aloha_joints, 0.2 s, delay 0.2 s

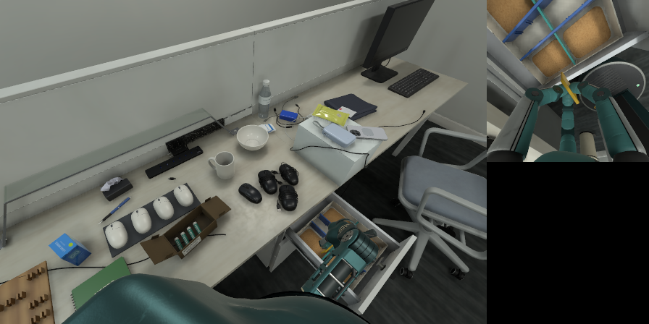R joints 8 7 106 19 -75 159, 481 -9 719, 2 8 -100, -96 -26 -4, 1, tips 0 -8 152, 10 6 153, -6 4 152. Torso joints 579. Base. Head 41 49. Camera 90 51 1471, 49 43 -76, 66 -75 0
[0.138, 0.123, 1.842, 0.331, -1.301, 2.783, 0.01, 0.000, -0.008, 0.152, 0.010, 0.006, 0.153, -0.006, 0.004, 0.152, 0.579, 0.000, 0.000, 0.000, 0.718, 0.858]

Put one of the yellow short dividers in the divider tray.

[0.138, 0.120, 1.848, 0.332, -1.303, 2.783, 0.00, 0.000, -0.001, 0.148, -0.002, -0.001, 0.147, 0.003, -0.002, 0.147, 0.579, 0.092, 0.002, 0.048, 0.717, 0.858]
